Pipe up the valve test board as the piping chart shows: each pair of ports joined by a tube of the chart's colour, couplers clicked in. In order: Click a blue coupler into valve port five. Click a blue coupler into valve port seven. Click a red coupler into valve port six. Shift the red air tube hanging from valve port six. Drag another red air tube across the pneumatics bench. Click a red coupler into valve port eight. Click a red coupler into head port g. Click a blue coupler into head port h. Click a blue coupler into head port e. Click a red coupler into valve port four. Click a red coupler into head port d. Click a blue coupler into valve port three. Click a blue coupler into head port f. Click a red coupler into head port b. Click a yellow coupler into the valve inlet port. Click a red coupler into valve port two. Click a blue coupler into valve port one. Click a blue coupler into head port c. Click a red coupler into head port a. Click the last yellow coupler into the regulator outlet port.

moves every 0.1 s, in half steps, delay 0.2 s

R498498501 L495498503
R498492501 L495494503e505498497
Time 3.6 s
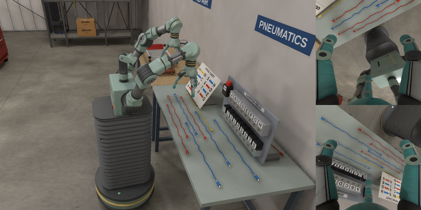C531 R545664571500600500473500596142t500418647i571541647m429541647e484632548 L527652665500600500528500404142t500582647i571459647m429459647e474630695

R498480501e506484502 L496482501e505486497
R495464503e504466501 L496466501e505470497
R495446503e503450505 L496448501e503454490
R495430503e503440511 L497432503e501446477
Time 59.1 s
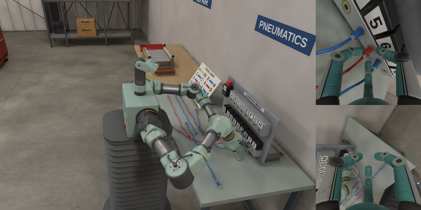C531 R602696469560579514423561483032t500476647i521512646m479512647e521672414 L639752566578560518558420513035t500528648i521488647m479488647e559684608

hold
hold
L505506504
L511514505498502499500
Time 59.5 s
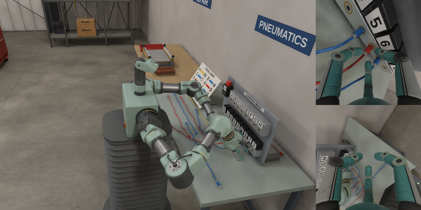C531 R602696469560579514423562483032t500476647i521512646m479512647e521672414 L638751566578560518559420513032t500524647i521488647m479488647e559683609

L515518507
L515518505t500499500
L515512505t500496498i495503498m505503498
L511508503t500497500i497502500m503502500
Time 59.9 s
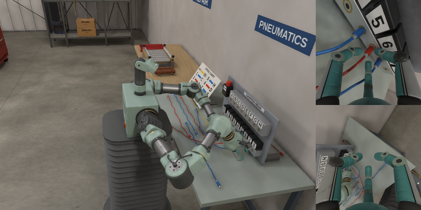C531 R602696469560579514423561483032t500476647i521512646m479512647e521672414 L640754566578560517559420513032t500524647i521488647m479488647e559686609

L510502503t500496498i496502498m504503498
L507500504t500491496i490506495m510506495
L507498504t500500501i500500501m500500501
Lt500497499i495503498m505503498
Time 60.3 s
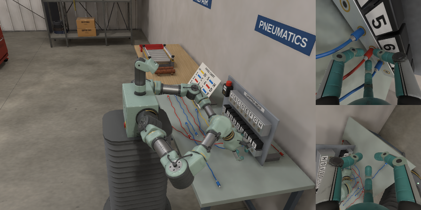C531 R602696469560579514423561483032t500476647i521512646m479512647e521672414 L643755566578560517559420513019t500518644i515491644m485492644e559688608

L503496503t500492497i487507494m512507494
L501496502t500482490i477513485m523513485
Lt500485492
L499496502
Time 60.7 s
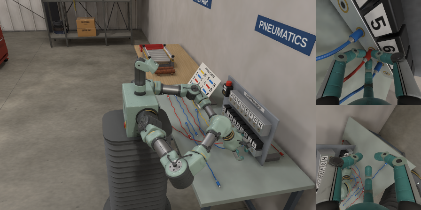C531 R602696469560579514423562483032t500476647i521512646m479512647e521672414 L643756567578560516559420513012t500513643i513493644m487494644e559688608

Lt500490495i481510488m518509489
Lt500488494i478511486m521510487
hold
hold
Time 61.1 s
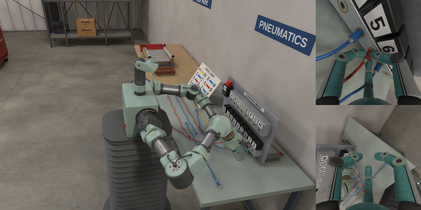C531 R602696469560579514423562483032t500476647i521512646m479512647e521672414 L644755567578560517559420513011t500513643i513493644m488494644e559688607

L501498502m521510486
L505498504
L511498505
L515498505
L519498508
L520498508
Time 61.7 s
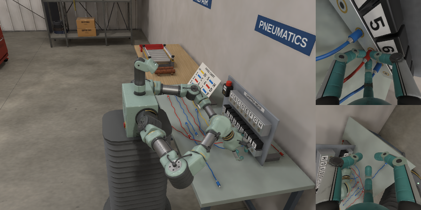C531 R602696469560579514423562483032t500476647i521512646m479512647e521672414 L644755567578560516559420513011t500512643i513492644m488493644e559689607

L519498508
L517498507
L513498506t500489494i479513486m520512487
L509500505
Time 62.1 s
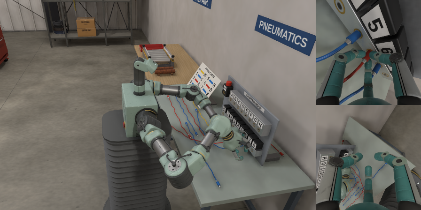C531 R602695469560579514423562483032t500476647i521512646m479512647e521672414 L645755567578561516559421513011t500510642i513491644m488492644e558689606

L503500503
L497500503e502496494
L493500502
L489498501
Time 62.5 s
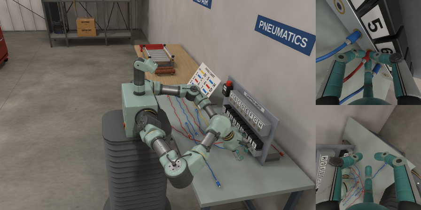C531 R602696469560579514423561483032t500476647i521512646m479512647e521672414 L645755567578560516559420513011t500510642i513492644m488492644e558689607

hold
hold
L492498500t500492496i484508491m516508491
Lt500493497i486506493m513506493
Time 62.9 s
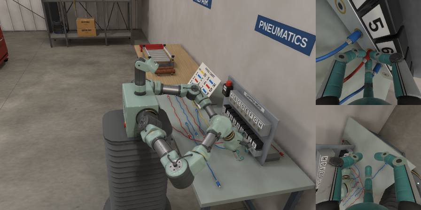C531 R603696469560579514423561483032t500476647i521512646m479512647e521672414 L645755567578560517559420513011t500511643i513493644m487493644e559688607

Lt500491495i484507491m516507491
L494498500t500488493i481509488m519509488
Lt500493496i488505494m512505494
Lt500499499i498501499m502501499
L492498500502498501500t500501500i501499500m499499500
L492498500t500502500i502499500m498498500
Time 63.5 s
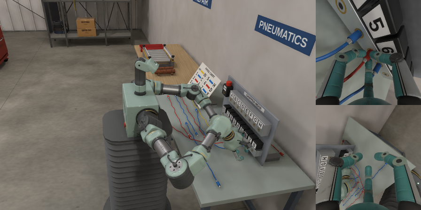C531 R603696469560579514423562483032t500476647i521512646m479512647e521672414 L644755567578560517559420513012t500512643i514493645m487494644e559688607

L490498499t500503500i503498500m497498500
L490496499500500500500
L489494501
L485490500t500501500
